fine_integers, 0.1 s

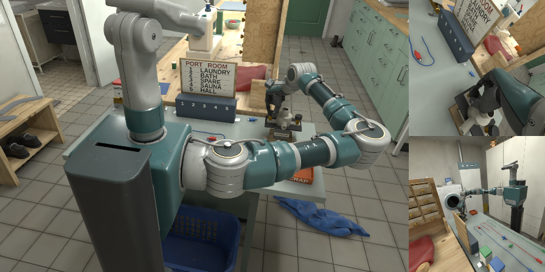R 593 -270 1007, 0 0 -100, 85 53 0, 9, tips 16 30 124, 16 66 125, 7 43 65, -10 41 58, -21 40 52. Base. Camera -380 -223 1558, 80 18 -58, 22 -97 0
59317,-26954,100728,15170,27492,-51,948,1563,3010,12388,1569,6611,12487,656,4304,6468,-961,4125,5752,-2149,4011,5245,0,0,0

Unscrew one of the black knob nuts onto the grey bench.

59355,-26842,100771,10607,29550,106,980,1563,2851,12390,1619,6661,12485,655,4309,6630,-966,4088,5800,-2141,4011,5358,-1,0,0
